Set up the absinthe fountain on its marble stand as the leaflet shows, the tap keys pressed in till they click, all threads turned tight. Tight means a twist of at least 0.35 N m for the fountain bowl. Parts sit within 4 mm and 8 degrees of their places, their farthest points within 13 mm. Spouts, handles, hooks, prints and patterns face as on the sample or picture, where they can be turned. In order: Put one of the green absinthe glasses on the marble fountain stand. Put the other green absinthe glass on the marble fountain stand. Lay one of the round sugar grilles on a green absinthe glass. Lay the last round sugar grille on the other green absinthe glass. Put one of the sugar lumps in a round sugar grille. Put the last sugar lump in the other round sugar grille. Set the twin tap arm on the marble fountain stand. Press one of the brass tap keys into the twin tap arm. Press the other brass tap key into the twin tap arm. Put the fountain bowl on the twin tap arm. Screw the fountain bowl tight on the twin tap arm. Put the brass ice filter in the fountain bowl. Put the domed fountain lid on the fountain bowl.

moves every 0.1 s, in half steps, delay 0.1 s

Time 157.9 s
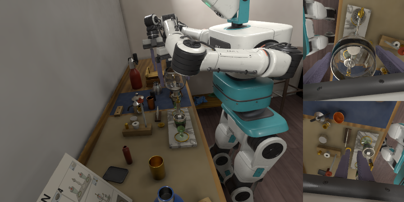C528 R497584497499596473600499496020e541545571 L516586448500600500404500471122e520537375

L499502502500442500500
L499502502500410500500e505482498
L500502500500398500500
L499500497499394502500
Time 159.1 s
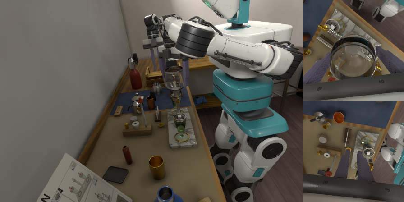C528 R497584497500596473600499496020e541545571 L516586448499600500567501426122e525525373

L502500501500396500500
L500500500500396500500e515470501
L500500500501396498500
L500500500500396500500e519470503
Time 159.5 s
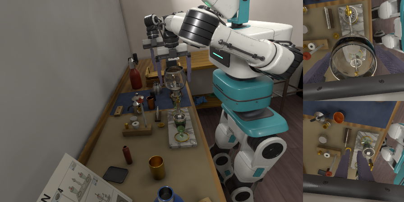C528 R497584497500596473600499496020e541545571 L516586448499600500600501507122e528518374

L500500500500396500500
L500498500500396500500e521468507
L500498500500396500500
L500500500502396501500e522466510
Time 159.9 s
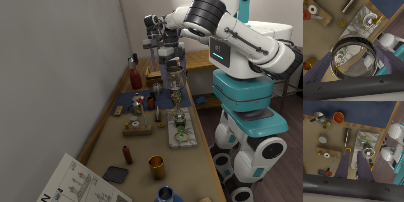C528 R497584497500596473600499496020e541545571 L516586448500600500564500577122e532511375

L500500500502396501500
L500500500500396500500e525468513
L500500500500396500500
L500500500500410500500e526472514
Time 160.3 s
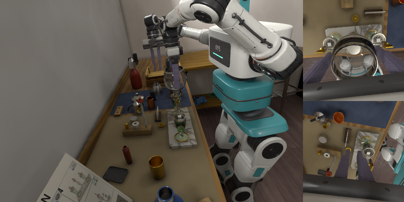C528 R497584497500596473600499496020e541545571 L516586448499600500489500599122e538504378

L500500500500440500500
L500500500502468501500
L500500500502488501500
hold
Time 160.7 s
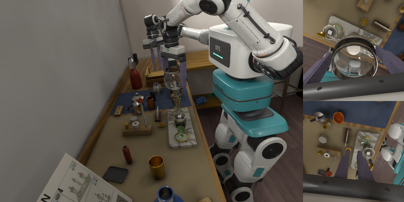C528 R497584497500596473600499496020e541545571 L516586448499600500451500587122e542500380

hold
L500500500500500500492
L500500500
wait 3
L500500500500500500492
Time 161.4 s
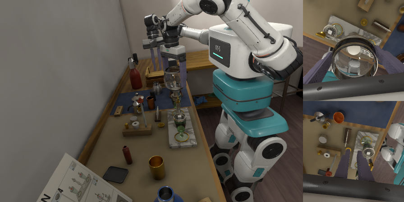C528 R497584497499596473600499496020e541545571 L516586448499600500450499587114e542500380

hold
L501500498498500499492
hold
hold
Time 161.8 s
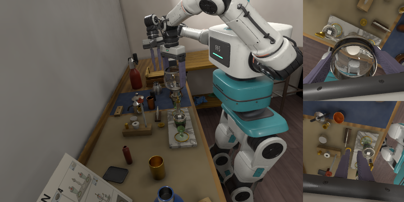C528 R497584497500596473600499496020e541545571 L516586448499600501450499587107e542500380

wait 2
L501500498498544499500
L501500498498588499500e475526487
L502500496498600499500
L502500496498600499500e474530488
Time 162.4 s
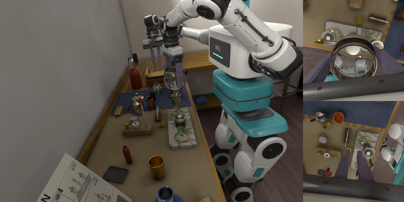C528 R497584497500596473600499496020e541545571 L516586448499600501472499596107e539503378

L502500496497600501500
L502500496497600501500
L502500496497600501500e480528496
L500500496497600501500
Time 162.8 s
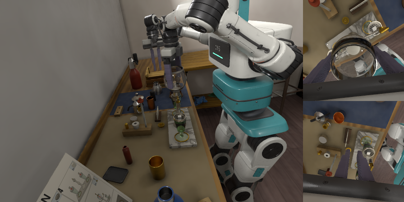C528 R497584497500596473600499496020e541545571 L516586448500600501556499583107e533510375

L500500496497602501500e483526498
L500500496498602504500
L500500496498600504500
L500500496498600504500e487524500
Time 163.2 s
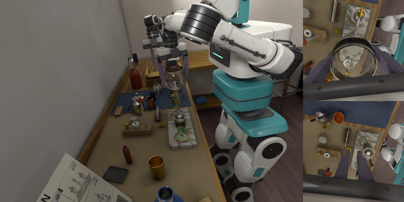C528 R497584497500596473600499496020e541545571 L516586448501600501598499520107e529517374

L500500496498600504500
L499500497500600504500e489522499
L499500497500602504500
L499500497501602503500
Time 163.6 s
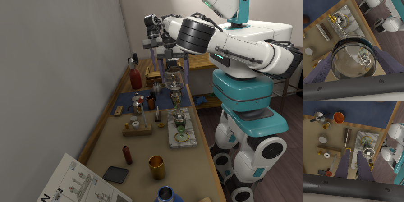C528 R497584497500596473600499496020e541545571 L516586448501600500589499454107e526523374

L499500497501600503500e493520496
L499500497501600503500
L499500497501600503500
L499500497502600501500e493522496
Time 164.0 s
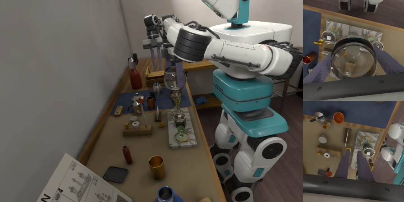C528 R497584497500596473600499496020e541545571 L516586448501600499521499402107e523528375

L499500497502600501500
L499500497502600501500
L499500497502602501500e494520494
L499500497503594499500
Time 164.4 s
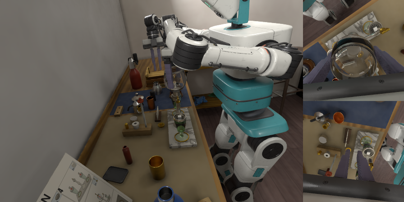C528 R497584497500596473600499496020e541545571 L516586448500600499446499416107e521534375

L499500497503558499500
hold
hold
hold
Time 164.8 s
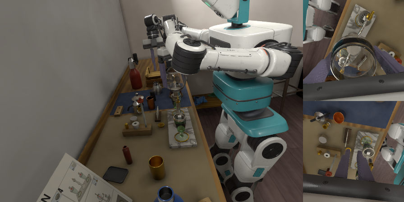C528 R497584497499596473600499496020e541545571 L516586448499600499415499448107e521536375

L501500498500500500500
hold
hold
hold
L500500500500500500500
hold
hold
hold
L500500500500500500514
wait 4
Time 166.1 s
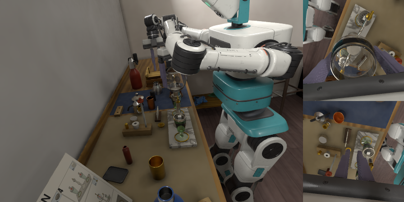C528 R497584497500596473600499496020e541545571 L516586448499600499414499449107e521536376

hold
L500500500502488501500
L500500500503452499500
L501500498501416498500
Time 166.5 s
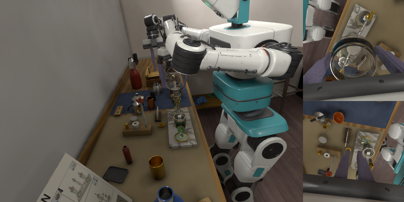C528 R497584497500596473600499496020e541545571 L516586448499600500416499446121e521536375

L501500498500402500500e507478495
L500500500500402500500
L500500500500402500500
L498500499500400500500e509476496
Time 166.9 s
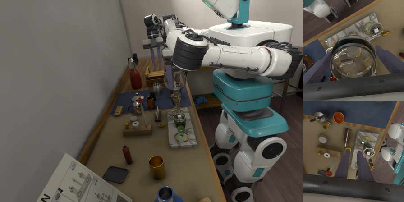C528 R497584497500596473600499496020e541545571 L516586448500600500470500405121e522532374

L498500499500400500500
L500500500502402501500
L500500500500402500500e511476497
L502500501500402500500
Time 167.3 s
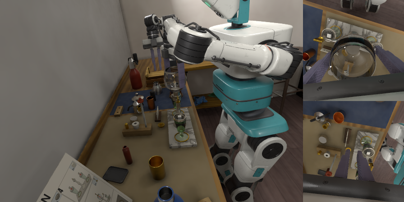C528 R497584497500596473600499496020e541545571 L516587448499600500545500411121e524528374

L500500500500402500500
L500500500500400500500e512472499
L500500500500400500500
L502500501500402500500e515472501
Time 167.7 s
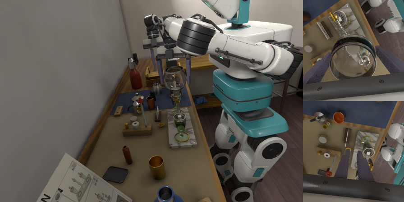C528 R497584497500596473600499496020e541545571 L516586448499600500594501467121e526522374

L500500500500402500500
L500498500502402501500e517472502
L500500500502402501500
L500500500501400498500e518470505
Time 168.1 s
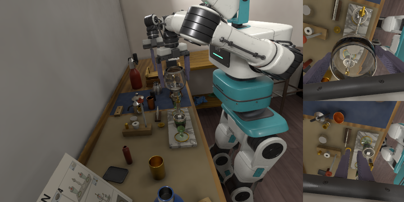C528 R497584497500596473600499496020e541545571 L516586448499600500591501541121e530516374

L500500500501400498500
L500500500500402500500
L500500500500402500500e522468510
L500500500500402500500
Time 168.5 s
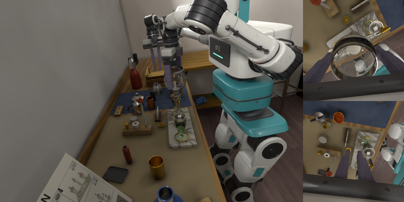C528 R497584497500596473600499496020e541545571 L516587448500600500537500593121e533510376

L500498500500402500500
L500500500502408501500e526470512
L500500500502434501500
L500500500501464498500
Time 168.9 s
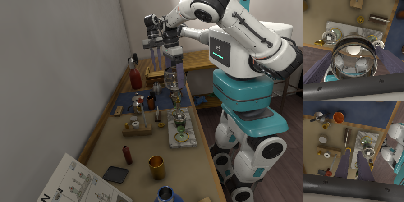C528 R497584497500596473600499496020e541545571 L516587448499600500465500594121e539502378

L500500500501486498500
hold
hold
L500500500500500500492
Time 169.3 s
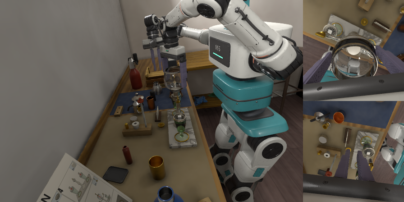C528 R497584497500596473600499496020e541545571 L516586448500600500450500586121e540501379

hold
hold
hold
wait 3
L500500500500500500492
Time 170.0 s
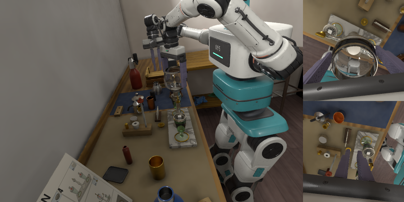C528 R497584497500596473600499496020e541545571 L516586448500600500449500586117e540501379

L500500500500500500492
L500500500500500500492
hold
hold
L501500498500500500492
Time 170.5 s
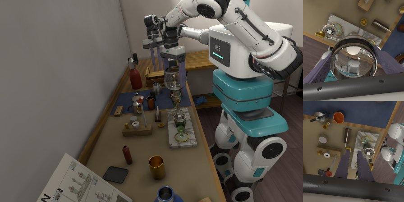C528 R497584497500596473600499496020e541545571 L516587448500600501449499586108e540501379

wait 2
L501500498500544500500
L501500498500588500500e478526486
L501500498500602500500
L501500498500602500500
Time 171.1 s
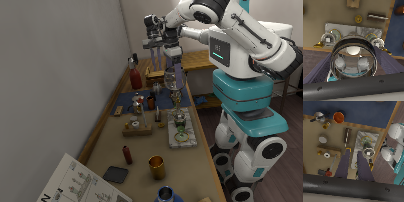C528 R497584497500596473600499496020e541545571 L516587448500600501490499599107e537504377

L501500498500602500500e480530487
L502500496502602501500
L502500496501604503500
L502500496501604503500e482528490
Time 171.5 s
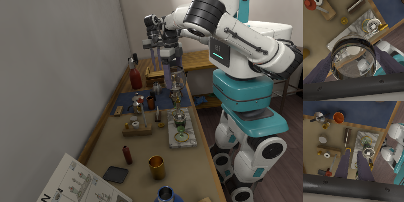C528 R497584497500596473600499496020e541545571 L516587448501600500563499578107e532512375

L502500496502602501500
L502500496502602501500e486528492
L500500496502604501500
L500500496502604501500
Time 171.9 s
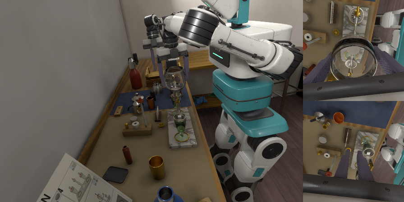C528 R497584497500596473600499496020e541545571 L516587449501600500599499511107e528518374

L500500496502602501500e488526493
L499500497502602501500
L499500497502602501500
L499500497504602502500e490524493
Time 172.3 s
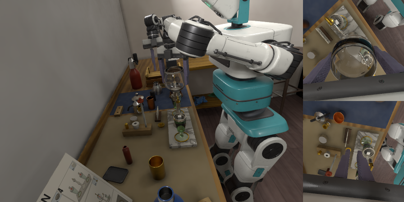C528 R497584497499596473600499496020e541545571 L516587448501600500578499437107e525524374

L499500497504602502500
L499500497504604502500
L499500497504604502500e493524496
L499500497504602500500
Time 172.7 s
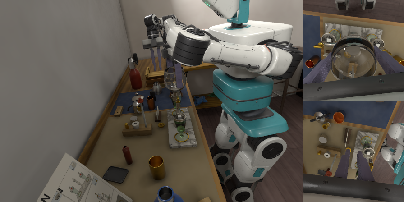C528 R497584497500596473600499496020e541545571 L516587448500600499511499401107e523530374

L499500497503602499500
L498500499503602499500e493522496
L498500499503602499500
L498500499503596499500
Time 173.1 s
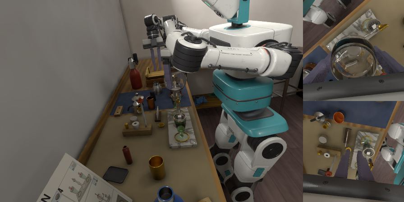C528 R497584497499596473600499496020e541545571 L516587448500600499446499416107e521534375

L500500500503560499500
L500500500503520499500
hold
hold
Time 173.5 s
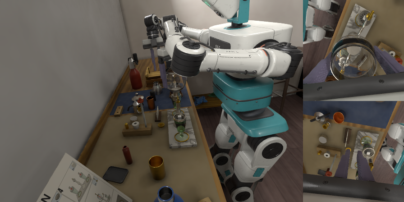C528 R497584497500596473600499496020e541545571 L516587448499600500414499449107e520537375

L500500500503500499514
hold
hold
hold
L500500500501478498500e503492495
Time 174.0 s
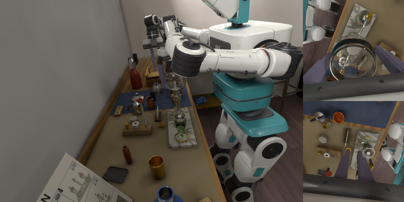C528 R497584497500596473600499496020e541545571 L516587448500600500414500449121e520538375

L500500500501438498500
L500500500500410500500
L500500500500402500500e507478495
L500498500500400500500
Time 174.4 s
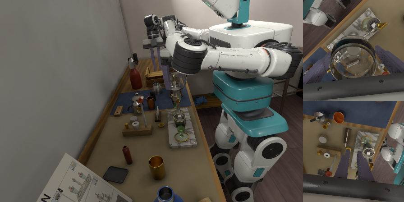C528 R497584497500596473600499496020e541545571 L516587448500600500449500414121e521535374

L500498500500400500500
L500500500501400498500e509478496
L500500500501400498500
L500500500500402500500
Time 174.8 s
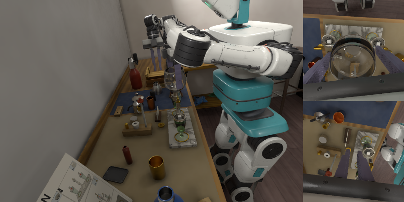C528 R497584497500596473600499496020e541545571 L516587448500600501524501403121e523530373

L500500500500402500500e509474500
L500500500501400498500
L500500500501400498500e512474499
L500500500498402499500
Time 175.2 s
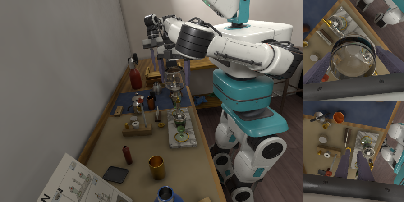C528 R497584497499596473600499496020e541545571 L516587448500600501585501447121e525525373

L500498500498402499500
L502500501501400498500e515472501
L500500500500400500500
L500500500500402500500
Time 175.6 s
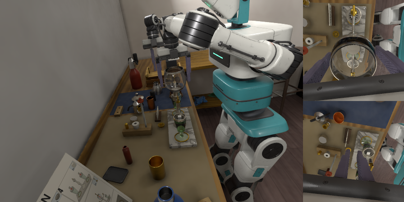C528 R497584497500596473600499496020e541545571 L516587448500600501598500521121e528519373

L500500500501402498500e516470504
L500500500501400498500
L500500500500400500500
L500500500500402500500e520470509
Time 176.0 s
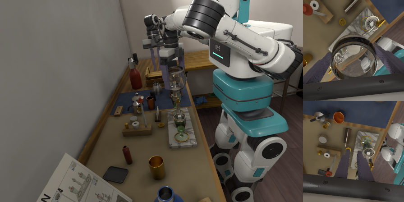C528 R497584497499596473600499496020e541545571 L516587448500600501564499577121e531513374

L500500500500402500500
L500500500501400498500e524468511
L500500500501400498500
L500498500500418500500
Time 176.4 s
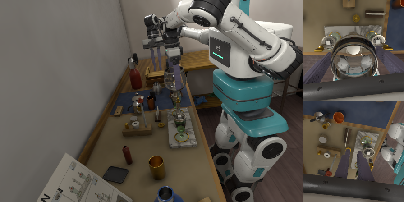C528 R497584497500596473600499496020e541545571 L516587448500600501483499598121e536506376

L500500500501448498500
L500500500501474498500
L498500499500490500500
L500500500
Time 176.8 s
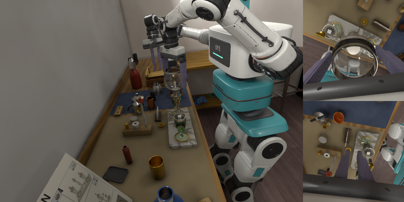C528 R497584497500596473600499496020e541545571 L516587448500600501449499586121e539503378

hold
L500500500500502500492
L500500500
hold
hold
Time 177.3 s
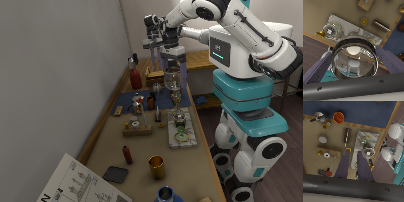C528 R497584497500596473600499496020e541545571 L516587448500600501450499586121e539503378

L500500500500500500492
hold
L501500498500500500492
hold
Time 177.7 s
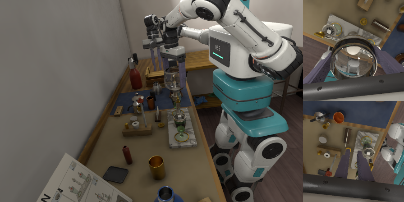C528 R497584497500596473600499496020e541545571 L516587448500600501450499586108e539503378

hold
hold
L501500498500542500500e493508496
L501500498500584500500
L501500498500598500500
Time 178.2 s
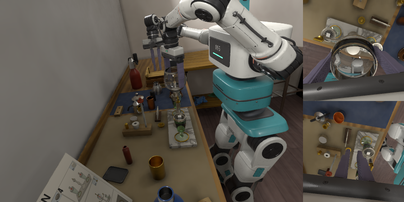C528 R497584497500596473600499496020e541545571 L516587448500600501470499595108e538503378

L501500498500600500500e479530489
L501500498500600500500
L501500498501598503500
L501500498501598503500e482528490
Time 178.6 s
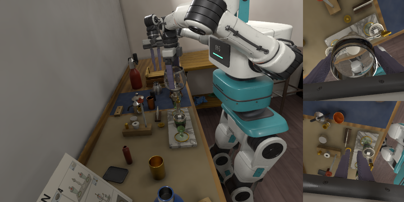C528 R497584497500596473600499496020e541545571 L516587448501600501545499589108e533510375

L501500498502598501500
L501500498502598501500e484526491
L501500498502600501500
L501500498504600502500
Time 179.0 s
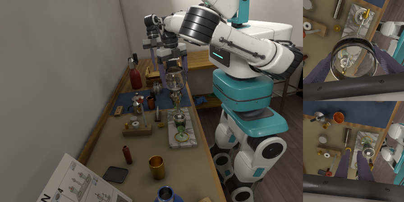C528 R497584497499596473600499496020e541545571 L516587448501600500594499534108e529517374

L499500497504598502500e489526492
L499500497504598502500
L499500497503600504500
L499500497504600502500e491524495
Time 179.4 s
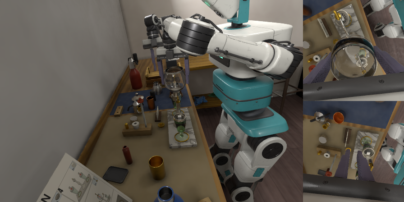C528 R497584497500596473600499496020e541545571 L516587448501600500591499459108e526523374

L499500497504598502500
L499500497504598502500
L499500497504598502500e492524493
L499500497504598502500
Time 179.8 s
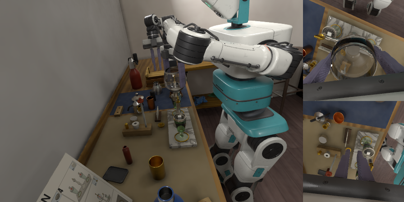C528 R497584497500596473600499496020e541545571 L516587448501600499546499411108e523529374

L499500497506594501500
L498500499504566500500e496514491
L498500499504536500500
L500500500504522500500
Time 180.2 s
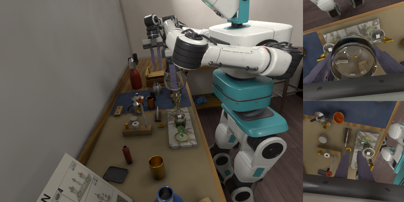C528 R497584497499596473600499496020e541545571 L516587448500600499482499402108e522533375

L500500500504520500500
L500500500504520500500
L500500500504520500500
L500500500505522498500
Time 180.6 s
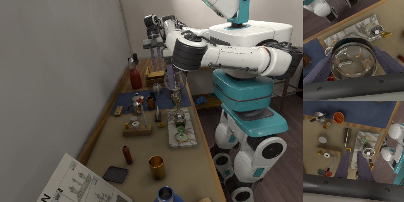C528 R497584497500596473600499496020e541545571 L516587448500600499464499407108e521534375

L500500500505522498500
L500500500505520498500
L500500500505522498500
L500500500505522498500
